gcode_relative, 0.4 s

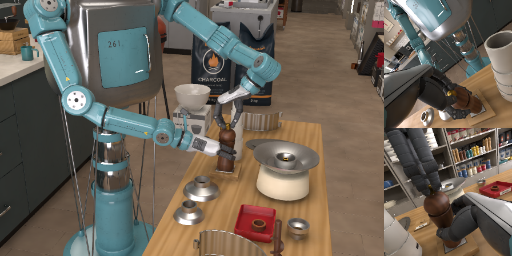R 492 134 862, 2 87 -49, 100 -1 2, 38, tips 15 20 125, 21 72 125, 4 74 125. L 493 135 958, 0 0 -100, 73 68 0, 12, tips 15 -33 124, 24 -60 125, 6 -59 125. Base. Camera 1386 -863 1490, -67 63 -38, 68 73 2

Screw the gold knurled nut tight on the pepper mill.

T1 G91 G1 X0.0 Y0.0 Z0.0 A0.0 B0.0 C0.0 S22.8
T2 G91 G1 X0.5 Y-0.3 Z-0.4 A0.1 B0.0 C27.0 S19.6
T2 M100 (thumb) -0.3 5.9 0.4
T2 M100 (index) 0.1 -5.0 0.0
T2 M100 (middle) -0.4 -5.2 0.0
